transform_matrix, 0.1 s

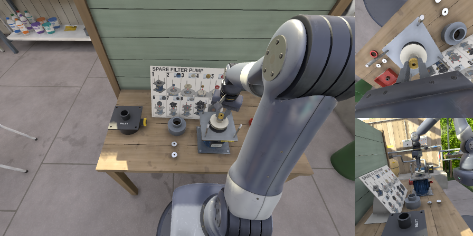R 451 -21 230, 0 0 -100, 33 94 0, 23. Base. Camera 14 156 799, 59 2 -81, 4 -100 0
matrix: -0.944 0.330 -0.002 0.451 0.330 0.944 0.002 -0.021 0.003 0.001 -1.000 0.230; gripper: 0.023
base: 0.000 0.000 0.000

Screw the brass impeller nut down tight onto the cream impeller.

matrix: -0.915 0.404 -0.003 0.452 0.404 0.915 0.002 -0.021 0.003 0.001 -1.000 0.229; gripper: 0.000
